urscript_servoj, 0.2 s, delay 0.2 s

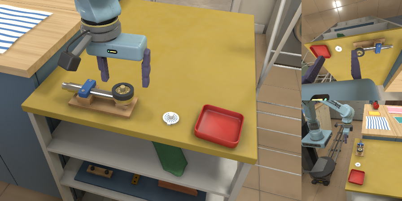R joints 64 32 49 93 -50 80 -33, 491 -271 197, -1 -4 -100, -3 100 -4, 72. Torso joints 457. Base. Camera 103 -461 515, 72 19 -67, 27 -96 2
servoj([1.1246, 0.5500, 0.8632, 1.6239, -0.8803, 1.3936, -0.5758])
rq_move(0)
set_torso([0.457])
set_base([0.000, 0.000, 0.0000])

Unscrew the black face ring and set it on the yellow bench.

servoj([0.8314, 0.7096, 0.6720, 1.3645, -0.8906, 1.4537, 0.2069])
